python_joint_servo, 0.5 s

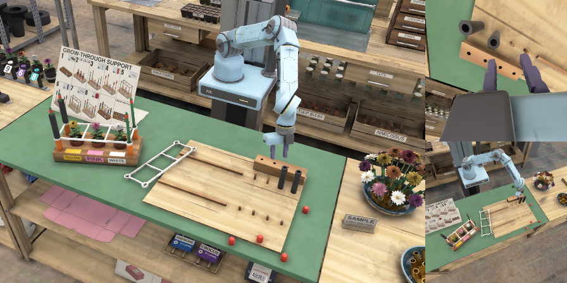R joints -53 55 -28 74 21 51 -34, 592 422 156, 20 16 -97, 61 -80 -1, 38. Torso joints 572. Base. Camera 1703 551 1064, -73 -27 -63, -39 92 5
arm.servo_j([-0.929, 0.967, -0.497, 1.285, 0.362, 0.892, -0.601])
arm.gripper.move(0.038)
torso.move(0.572)
base.move(0.000, 0.000, 0.000)

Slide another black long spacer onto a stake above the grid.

arm.servo_j([-0.929, 0.966, -0.497, 1.286, 0.363, 0.892, -0.602])
base.move(0.000, 0.023, 0.001)
